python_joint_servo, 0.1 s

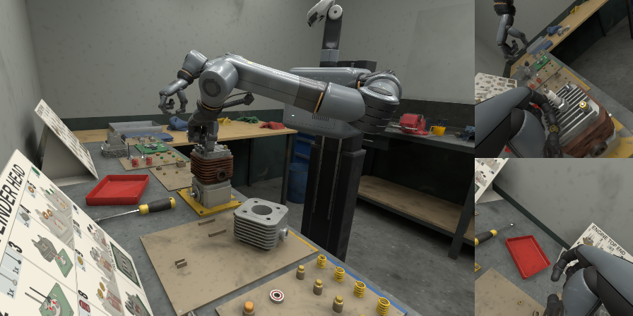R joints 58 109 -55 133 75 -57 58, 529 -327 236, 0 0 -100, 100 -10 0, 9, tips 17 28 107, 26 64 109, 6 43 74, -13 40 67. L joints 72 38 -52 86 104 -76 -43, 583 -20 176, 0 0 -100, 17 99 0, 0, tips 17 -35 107, 25 -60 109, 6 -44 75, -13 -41 67. Torso joints 671. Base. Camera 977 584 379, -62 -73 -29, -77 64 4
right.servo_j([1.018, 1.896, -0.960, 2.317, 1.306, -1.003, 1.012])
right.gripper.move(0.009)
right.move_thumb(0.017, 0.028, 0.107)
right.move_index(0.026, 0.064, 0.109)
right.move_middle(0.006, 0.043, 0.074)
right.move_ring(-0.013, 0.040, 0.067)
left.servo_j([1.255, 0.672, -0.913, 1.494, 1.808, -1.324, -0.746])
left.gripper.move(0.000)
left.move_thumb(0.017, -0.035, 0.107)
left.move_index(0.025, -0.060, 0.109)
left.move_middle(0.006, -0.044, 0.075)
left.move_ring(-0.013, -0.041, 0.067)
torso.move(0.671)
base.move(0.000, 0.000, 0.000)

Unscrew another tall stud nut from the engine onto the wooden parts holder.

right.move_thumb(0.018, 0.027, 0.107)
right.move_ring(-0.013, 0.040, 0.066)
left.servo_j([1.254, 0.674, -0.913, 1.496, 1.804, -1.320, -0.739])
left.move_thumb(0.017, -0.038, 0.107)
left.move_index(0.025, -0.059, 0.108)
left.move_ring(-0.013, -0.041, 0.066)
